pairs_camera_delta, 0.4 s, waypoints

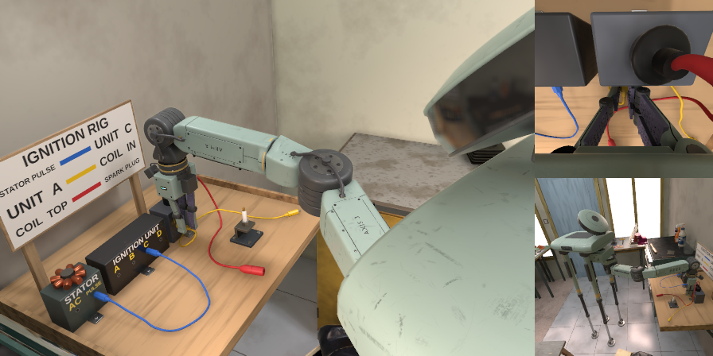R -195 108 1046, 7 87 49, 49 -46 74, 12. Camera 648, -6 -87 -49

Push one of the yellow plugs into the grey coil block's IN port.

position x=-2 y=-1 z=+0 rotation rx=+0.0 ry=-0.3 rz=+0.4 grip=+14
